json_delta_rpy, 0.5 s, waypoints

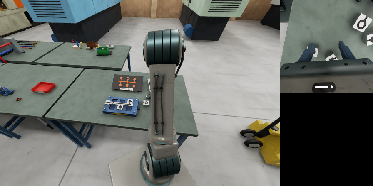R 382 -200 96, 1 0 -100, 100 4 1, 66. Base. Camera -3 118 735, 64 -28 -72, -40 -92 0

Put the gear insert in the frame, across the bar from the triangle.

{"arm": {"position": {"x": -58.1, "y": -56.4, "z": -21.6}, "rotation": {"roll": 0.1, "pitch": 0.4, "yaw": -19.5}}}
